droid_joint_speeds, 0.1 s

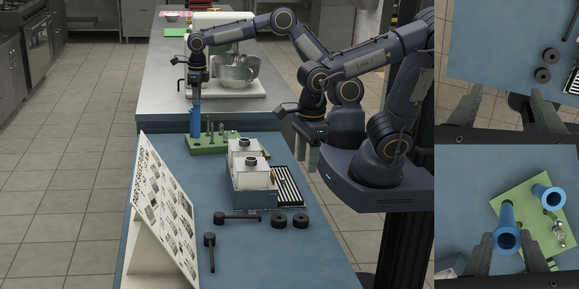R joints 2 42 -7 60 -15 76 12, 592 -311 216, 0 0 -100, -26 -96 -1, 33. L joints -1 -2 -14 108 -22 71 3, 340 352 271, 0 0 -100, 17 -98 0, 58. Torso joints 528. Base. Camera 668 1473 820, -8 -91 -40, -100 8 1

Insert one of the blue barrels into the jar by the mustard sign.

[-0.22, -0.18, 0.01, -0.10, -0.02, 0.34, 0.09, 0.79, 0.00, 0.00, 0.00, 0.00, 0.00, 0.00, 0.00, 0.47, 0.000, 0.000, 0.000, 0.00]
